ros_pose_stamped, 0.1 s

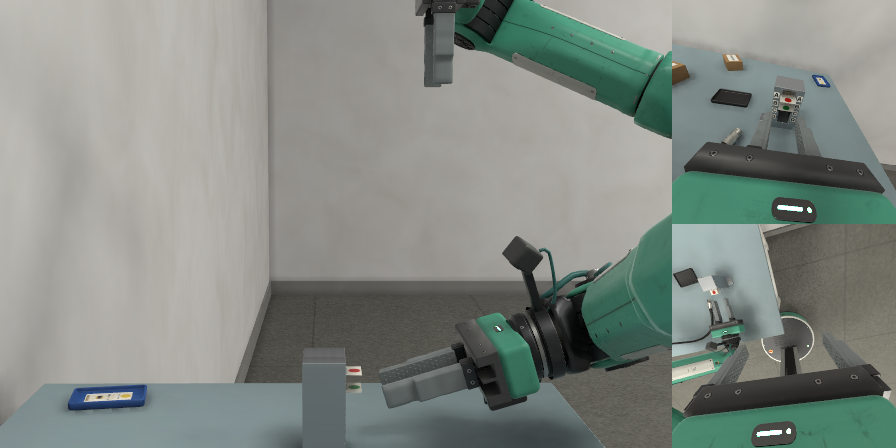R 499 -46 360, 0 0 -100, 0 -100 0, 110. L 554 180 65, 96 4 -29, 5 -100 0, 33. Camera 589 898 315, 3 -99 -14, -100 -3 0
right_pose: {position: {x: 0.4988, y: -0.0460, z: 0.3599}, orientation: {x: 1.000, y: 0.000, z: -0.001, w: 0.001}}
right_gripper: {position: 0.1100}
left_pose: {position: {x: 0.5542, y: 0.1802, z: 0.0651}, orientation: {x: -0.803, y: -0.019, z: -0.595, w: 0.014}}
left_gripper: {position: 0.0334}

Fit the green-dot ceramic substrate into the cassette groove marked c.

right_pose: {position: {x: 0.4989, y: -0.0460, z: 0.3598}, orientation: {x: 1.000, y: 0.000, z: -0.001, w: 0.001}}
left_pose: {position: {x: 0.5562, y: 0.1799, z: 0.0646}, orientation: {x: -0.803, y: -0.019, z: -0.595, w: 0.014}}
